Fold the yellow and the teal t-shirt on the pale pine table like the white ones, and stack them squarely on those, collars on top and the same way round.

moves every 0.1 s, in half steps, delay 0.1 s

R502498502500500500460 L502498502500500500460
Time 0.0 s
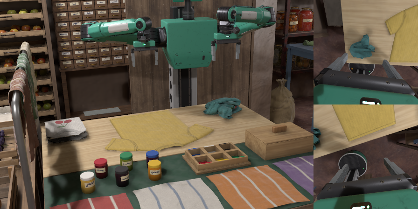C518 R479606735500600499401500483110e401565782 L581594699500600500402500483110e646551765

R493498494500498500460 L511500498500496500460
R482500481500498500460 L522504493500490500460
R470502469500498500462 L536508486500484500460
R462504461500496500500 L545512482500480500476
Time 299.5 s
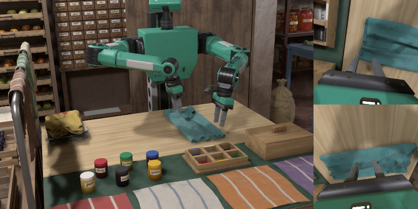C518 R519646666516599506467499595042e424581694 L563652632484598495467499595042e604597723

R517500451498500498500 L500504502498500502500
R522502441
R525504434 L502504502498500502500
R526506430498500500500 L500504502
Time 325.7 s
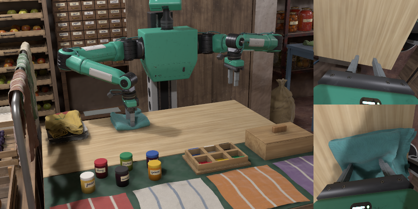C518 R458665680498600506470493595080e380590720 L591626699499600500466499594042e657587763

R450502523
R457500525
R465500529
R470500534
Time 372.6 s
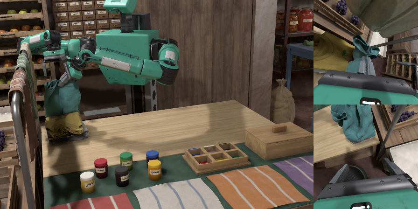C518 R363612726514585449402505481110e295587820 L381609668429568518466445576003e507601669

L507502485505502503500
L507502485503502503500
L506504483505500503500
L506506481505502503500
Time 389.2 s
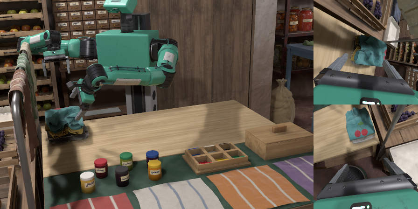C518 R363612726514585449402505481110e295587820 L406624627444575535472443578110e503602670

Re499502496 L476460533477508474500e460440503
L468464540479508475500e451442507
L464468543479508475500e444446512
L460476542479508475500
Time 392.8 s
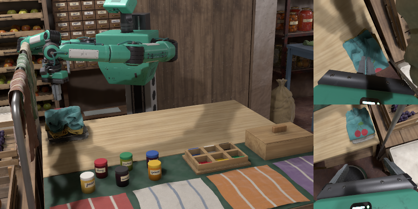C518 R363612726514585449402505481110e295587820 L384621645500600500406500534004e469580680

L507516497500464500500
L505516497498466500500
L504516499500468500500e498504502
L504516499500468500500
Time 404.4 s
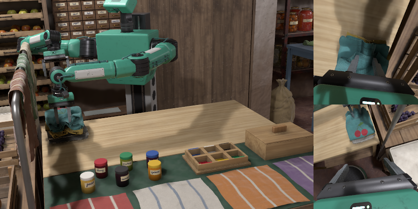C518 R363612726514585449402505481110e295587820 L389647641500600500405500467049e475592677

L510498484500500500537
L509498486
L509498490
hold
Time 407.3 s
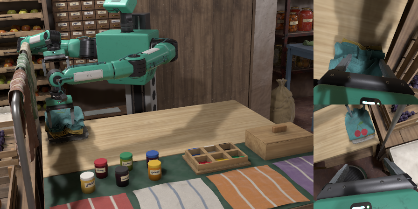C518 R363612726514585449402505481110e295587820 L387648636500600500405500467086e471594678

hold
hold
L502498500
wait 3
L502486502
L502474502
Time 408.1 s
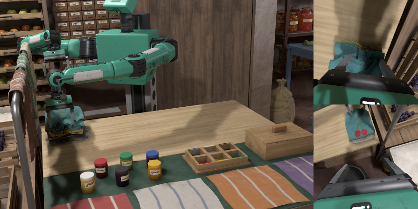C518 R363612726514585449402505481110e295587820 L387648635500600500406500467086e470593678

L502460502
L503450503
L504438501
L504430501
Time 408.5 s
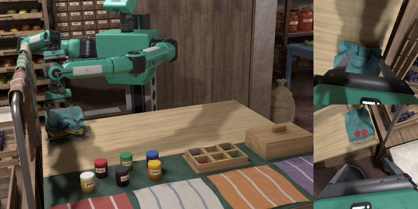C518 R363612726514585449402505481110e295587820 L387639635499600500405499467086e470590679

L505424503e488458508
L507420506e490456508
L509422506e492460508
L511428507e492460508
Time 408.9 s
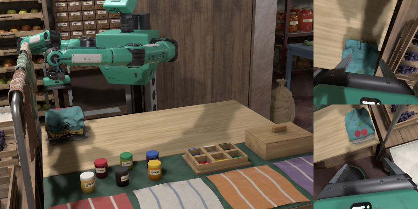C518 R363612726514585449402505481110e295587820 L388622636500600500405499467086e470580680

L511434505e492464508
L511442505
L509456504
L507468504
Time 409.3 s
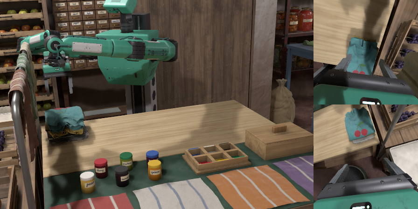C518 R363612726514585449402505481110e295587820 L390610637499600500405499468086e470573681

L505484503
hold
hold
L511496507500500498524
L520494513
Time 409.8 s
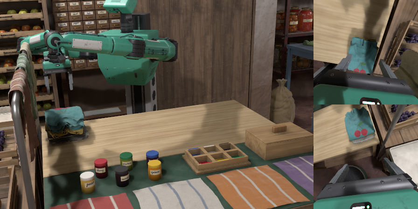C518 R363612726514585449402505481110e295588820 L390608637499600500405499467086e470572681

L530492521500502500500
L537490525500504500500
L544490531500504500500
L549488536500504500500
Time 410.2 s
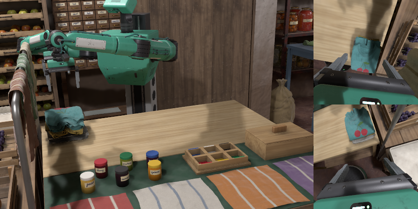C518 R363612726514585449402505481110e295588820 L395607640500600500405500469110e478572678

L556486542502506500500
L562486545502506500500e570494483
L567488548502506500500
L573488549500508500500e576480491
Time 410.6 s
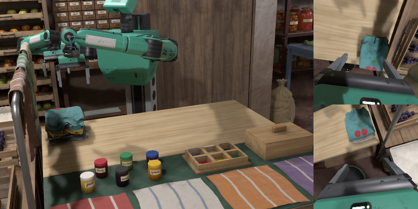C518 R363612726514585449402505481110e295588820 L406605648500600499404500472110e493571674

L574492552500508498500e581478496
L576496554502510498500e579484497
L576498554502512498500
L578498555502512500500
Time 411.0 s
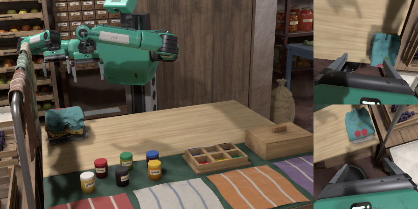C518 R363612726514585449402505481110e295587820 L422603661500600499402500480110e514568672

L576498554502512500500
L574498554502512500500
L569498550502512498500
L565498546502512498500
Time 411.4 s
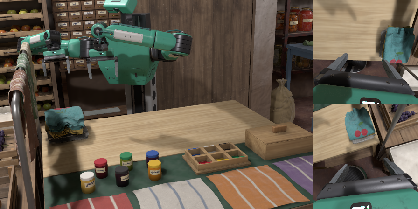C518 R363612726514585449402505481110e295587820 L437603672500600499401500488110e529569673

L560498542502512498500
L553500539500510500500e549500511
L546500533500508500500
L540498530502506500500
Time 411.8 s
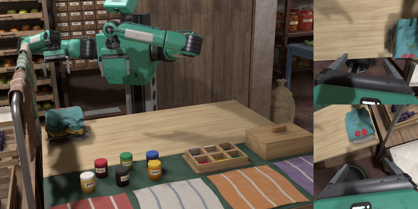C518 R363612726514585449402505481110e295588820 L448603679500600499400500495110e537570675

L530496521502504500500
L523498516500504500500
L514498509
hold
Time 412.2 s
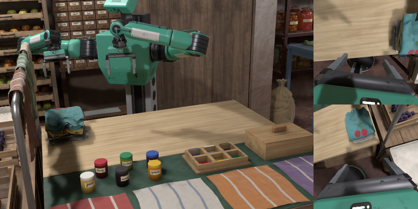C518 R363612726514585449402505481110e295588820 L455603684500600499400500499110e544570677

hold
hold
hold
hold
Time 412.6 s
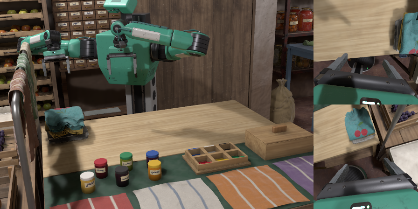C518 R363612726514585449402505481110e295588820 L455603685500600499400500499110e544570677

hold
hold
hold
hold
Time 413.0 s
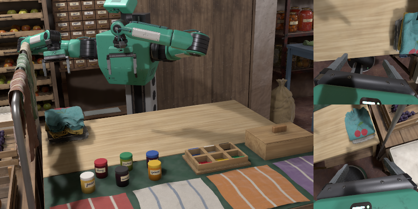C518 R363612726514585449402505481110e295588820 L455603685500600500400500499110e544570677

done
